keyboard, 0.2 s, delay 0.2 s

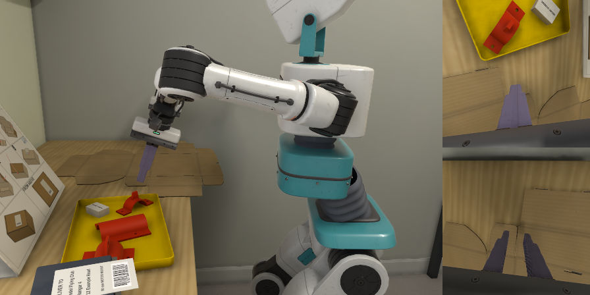R -255 355 1365, -26 97 -1, 96 26 6, 30. L -220 355 925, -33 94 6, -94 -32 -14, 0. Base. Camera 1201, 1 27 96, 100 -3 0

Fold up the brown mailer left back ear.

R> d28 r2 s39 i1 q2 l4 z70 L> a3 r2 w1 i8 l1
